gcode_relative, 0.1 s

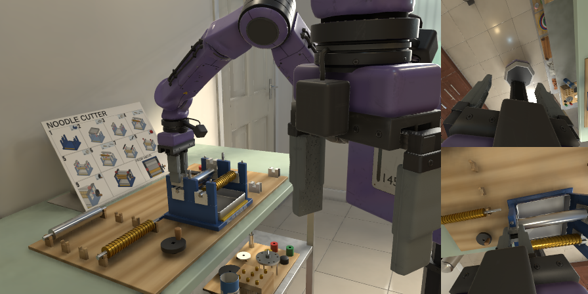R 360 -513 137, 1 -1 -100, -85 -53 0, 19. L 461 158 317, 0 0 -100, 0 -100 0, 94. Base. Camera 673 349 456, -44 -86 -26, -89 46 -4

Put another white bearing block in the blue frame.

T1 G91 G1 X0.1 Y0.1 Z-2.2 A0.0 B0.0 C0.0 S0.0
